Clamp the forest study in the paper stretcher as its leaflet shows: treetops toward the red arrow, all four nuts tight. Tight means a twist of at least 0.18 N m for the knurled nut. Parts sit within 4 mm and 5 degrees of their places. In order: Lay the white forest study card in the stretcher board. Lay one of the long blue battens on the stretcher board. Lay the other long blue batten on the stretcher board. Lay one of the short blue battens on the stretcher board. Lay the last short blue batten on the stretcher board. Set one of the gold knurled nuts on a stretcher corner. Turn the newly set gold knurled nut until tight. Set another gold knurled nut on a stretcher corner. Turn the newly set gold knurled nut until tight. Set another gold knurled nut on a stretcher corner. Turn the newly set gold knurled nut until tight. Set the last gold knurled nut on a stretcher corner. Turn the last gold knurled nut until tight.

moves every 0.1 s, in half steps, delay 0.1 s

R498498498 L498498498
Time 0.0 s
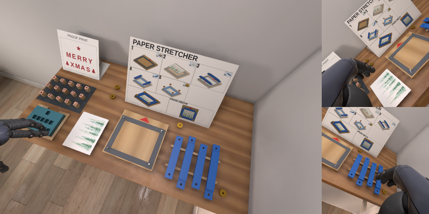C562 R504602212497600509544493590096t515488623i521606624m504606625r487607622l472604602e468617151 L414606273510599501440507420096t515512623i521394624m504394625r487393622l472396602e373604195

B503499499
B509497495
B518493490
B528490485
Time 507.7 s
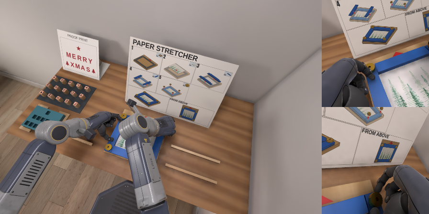C562 R507659305501600500589500545017t513524607i520568608m506545563r490543556l478541551e506614217 L458656304540590485468499405046t515495624i515411624m507457574r490460566l479461559e404614214

Rt503498499i498504499m500500506r500497505l501497504 Lt496505499
Ri498501499m500500506r500499506l501499505
Rm500499505
Rt501500500m500499504r500500504l500500502
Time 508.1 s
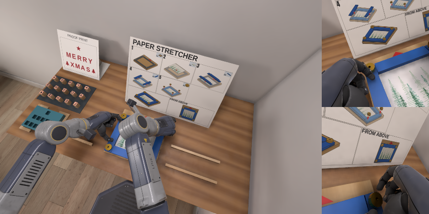C562 R507659305500600500589500545023t516521606i517573608m506544571r490540562l479539556e506614218 L458656304540590485468499405048t515497623i515411624m507457574r490460566l479461559e404614214

Rl500500502
Rr500500502
Rm500500501l500500502
Rr500500501
Lt497502500i500498500
hold
Lt497501500
Lt496501500
R500500496
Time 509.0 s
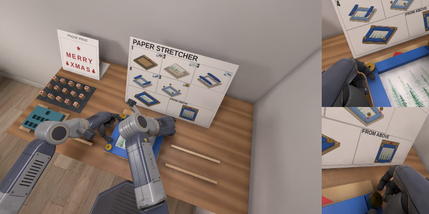C562 R507659305500600500589500545022t516521606i517573607m506544574r490540566l478539559e506614218 L458656304540590485468499405048t515497623i515411624m507457574r490460566l479461559e404614214

Lt496500500
Li499498501
R500496500 L499512494
R500486500 L499502494
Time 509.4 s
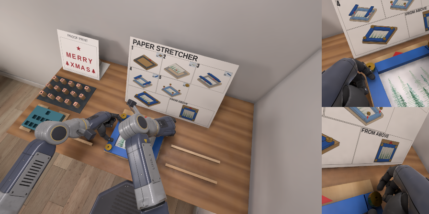C562 R507659305500600500589500545022t516521606i517573607m506544574r490540566l478539559e506614217 L458656304540590485468499405048t515496624i515411624m507457574r490460566l479461559e404614214

R500472500 L499488494
R500456498502498500500 L496466498504502504500
R505444492504496498500t500496500i499505500 L492446501512502505500t502504501i500496500
R512446483506490495500t499489508i498513511 L484444501519502508500t503505501i500497501
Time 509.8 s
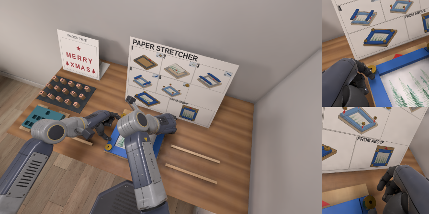C562 R508652305500600501589499546022t516521606i517573607m506544574r490540566l478539559e506614217 L457651304538592487467500406049t511496623i514409625m507457574r490460566l479461559e404613213

R516454477509482493500t499485516i498519518 L478448504525504510500
R522464472513476489500t497483516i499513515 L475452506529504513500t502501500i501500500
R527472468515472487500t502489510 L473456508531504513500
R527474466517472487500t502494503i501502501 L473456508533504513500
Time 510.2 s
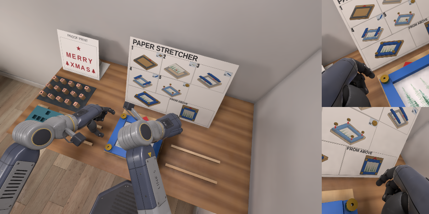C562 R512643301506599509581489558050t515503623i515593625m506544574r490540566l478539559e508615209 L452640306531595504464516408055t515501624i515406625m507457574r490460566l479461559e403612209

R527474466517472489500t501498501 L471458508533504511500
R527474466517472489500i500502500 L471458508533504511500
R529474468517472487500t498499500 L471460508533504511500
R529474466515470487500 L473462508531504509500
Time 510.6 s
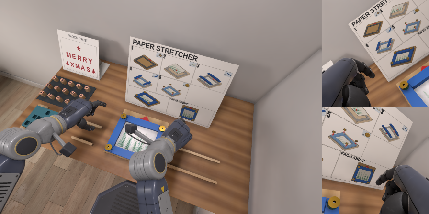C562 R518637294511597524565475572054t516500625i515594625m506544574r490540566l478539559e510616191 L446631309523593527459535416055t515501624i515406625m507457574r490460566l479461559e400609202

R529474464513470487500 L475466506530504507500
R531472465511470487500 L482476504522502506500
R533472465511470487500e506474428 L488484501514500503500
R533470463511470487500
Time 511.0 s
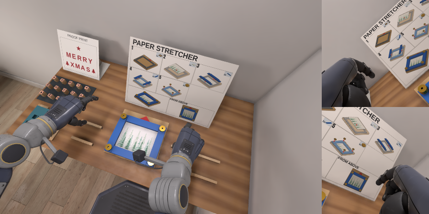C562 R525631287514593535544462582055t515499625i515594626m506544574r490540566l478539559e510612173 L441624311519588544455547424055t515501624i515406625m507457574r490460566l479461559e397606197

R533470463509470485500
R531472467509472487500 L500500500
R527476470509474489500
R520482478507482491500
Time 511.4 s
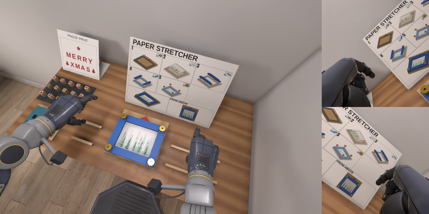C562 R532624280514588545521453586055t515499625i515594626m506544574r490540566l478539559e514606159 L440624311519587545455549425055t515501624i515406625m507457574r490460566l479461559e396605197

R513488487504488494500
R506494495
hold
hold
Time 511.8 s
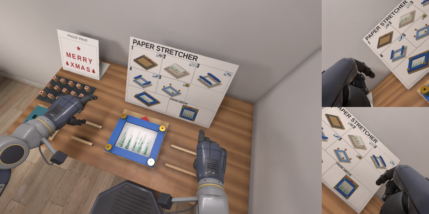C562 R534622278514586548513450586055t515499625i515594626m506544574r490540566l478539559e521601154 L441624311519587545455549425055t515501624i515406625m507457574r490460566l479461559e396605197

hold
hold
hold
hold
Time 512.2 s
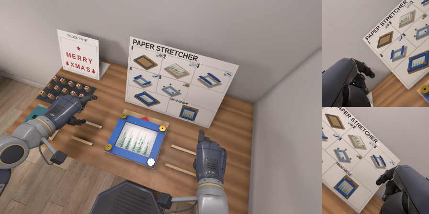C562 R534622278514587548513450586055t515499625i515594626m506544574r490540566l478539559e521601154 L440624311519587545455549425055t515501624i515406625m507457574r490460566l479461559e396605197

hold
hold
hold
hold
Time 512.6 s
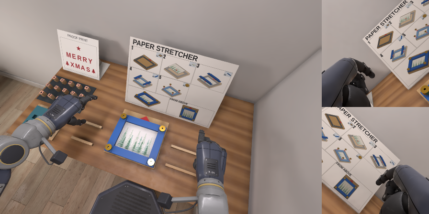C562 R534622278514587548513450586055t515499625i515594626m506544574r490540566l478539559e521601154 L440624311519587545455549425055t515501624i515406625m507457574r490460566l479461559e396605197

done
